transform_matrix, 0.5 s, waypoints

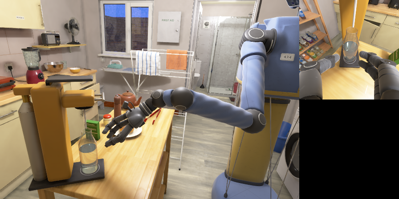R 800 -891 167, 38 -70 -61, -88 -47 -1, 56, tips 0 -39 177, 15 39 178, -15 39 178. Camera 1389 -587 572, -92 -21 -34, -24 97 3
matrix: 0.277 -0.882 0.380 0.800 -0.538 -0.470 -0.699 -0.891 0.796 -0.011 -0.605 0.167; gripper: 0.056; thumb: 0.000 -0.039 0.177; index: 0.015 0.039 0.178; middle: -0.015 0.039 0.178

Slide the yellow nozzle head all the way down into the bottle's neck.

matrix: 0.271 -0.883 0.383 0.787 -0.532 -0.468 -0.705 -0.849 0.802 -0.013 -0.597 0.273; gripper: 0.034; thumb: 0.000 -0.028 0.176; index: 0.015 0.028 0.178; middle: -0.015 0.028 0.178
